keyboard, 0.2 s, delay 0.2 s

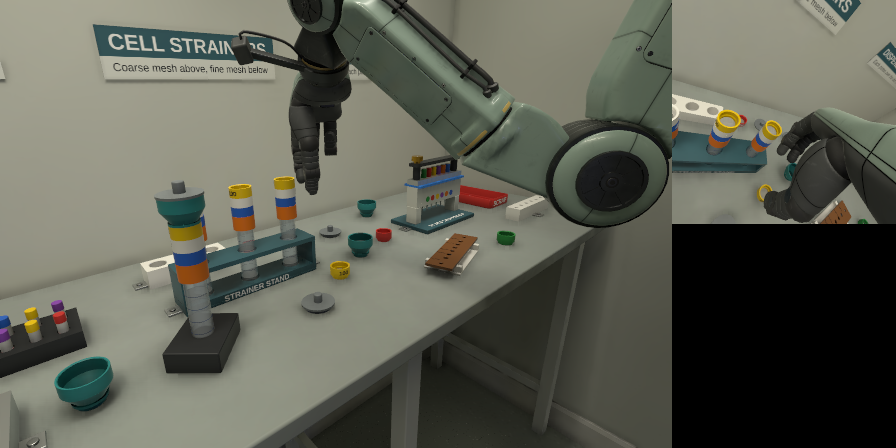R -45 122 581, -1 100 0, -14 0 99, 54, tips 19 19 148, 31 93 150, 8 93 150, -13 48 79. Base. Camera 320, -1 33 94, 100 3 0

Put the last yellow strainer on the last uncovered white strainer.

> d11 f38 w15
